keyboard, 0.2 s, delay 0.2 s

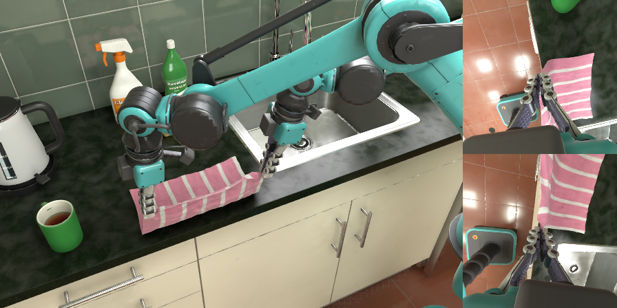R 59 659 717, -24 97 4, -34 -12 93, 2. L -195 662 607, -13 99 5, -42 -10 90, 2. Camera 1710, -2 65 76, 100 3 0

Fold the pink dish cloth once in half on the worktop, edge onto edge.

R> a12 f6 w31 e2 j2 x1 L> a13 f6 w30 i1 q5 j1
